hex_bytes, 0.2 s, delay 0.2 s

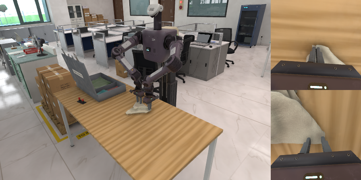R -9 860 1472, 0 100 0, -65 -1 76, 34. L 81 842 1316, 1 100 0, -76 1 -65, 3. Base. Camera 1674, -2 44 90, 100 5 0

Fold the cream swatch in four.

8027F780F800800800C7A800800800800800800FFF800800800
